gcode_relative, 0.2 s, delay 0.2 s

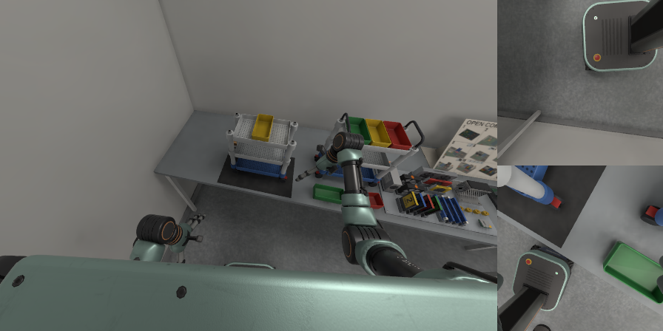R 536 -273 179, 4 17 -99, 39 -91 -14, 126, tips 0 -88 137, 12 87 139, -12 87 139. L 233 216 136, 3 -16 -99, -99 11 -5, 126, tips 0 102 126, 12 -102 129, -12 -101 130. Base. Head 3 55. Camera 124 4 828, 57 3 -82, 5 -100 0

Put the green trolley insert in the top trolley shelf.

T1 G91 G1 X-3.8 Y-37.0 Z-26.5 A-2.2 B1.0 C-9.2 S126.1
T2 G91 G1 X0.1 Y-0.3 Z0.1
